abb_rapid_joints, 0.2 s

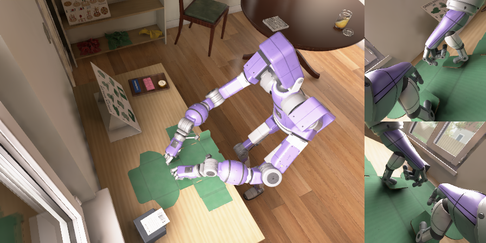R joints 69 18 -38 76 36 -50 0, 664 -54 18, 21 12 -97, 84 48 24, 29, tips 16 16 107, 16 77 107, 6 44 74, -10 40 66. L joints 72 20 -44 76 38 -47 5, 663 48 18, 21 -12 -97, -84 49 -24, 29, tips 16 -16 107, 16 -76 108, 6 -43 75, -10 -40 66. Torso joints 389. Base. Camera 962 622 1377, -27 -53 -80, -90 43 3
T_ROB_R: MoveAbsJ [69.4,17.7,-37.6,76.2,35.9,-49.6,0.1], vmax, fine, tool0;
T_ROB_R: g_MoveTo 28.9;
T_ROB_R: Set_thumb [15.9,16.3,106.8];
T_ROB_R: Set_index [16.5,76.6,107.2];
T_ROB_R: Set_middle [6.1,43.7,74.0];
T_ROB_R: Set_ring [-10.2,40.3,66.0];
T_ROB_L: MoveAbsJ [72.3,20.3,-44.4,76.1,37.9,-46.7,4.8], vmax, fine, tool0;
T_ROB_L: g_MoveTo 28.6;
T_ROB_L: Set_thumb [16.0,-16.2,106.8];
T_ROB_L: Set_index [16.2,-76.2,107.7];
T_ROB_L: Set_middle [6.1,-43.4,74.6];
T_ROB_L: Set_ring [-10.1,-40.2,66.3];
Set_torso [388.8];
Set_base [0.0,0.0,0.0];

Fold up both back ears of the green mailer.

T_ROB_R: MoveAbsJ [69.7,18.8,-37.1,77.9,36.7,-51.0,0.2], vmax, fine, tool0;
T_ROB_R: g_MoveTo 28.6;
T_ROB_R: Set_thumb [15.9,15.9,106.6];
T_ROB_R: Set_index [16.3,76.7,107.3];
T_ROB_R: Set_middle [6.1,43.0,74.5];
T_ROB_R: Set_ring [-10.3,39.6,66.3];
T_ROB_L: MoveAbsJ [72.7,21.4,-43.9,77.7,38.7,-48.0,4.8], vmax, fine, tool0;
T_ROB_L: g_MoveTo 28.7;
T_ROB_L: Set_thumb [15.8,-15.8,106.6];
T_ROB_L: Set_index [16.1,-76.4,107.8];
T_ROB_L: Set_middle [6.1,-43.5,74.7];
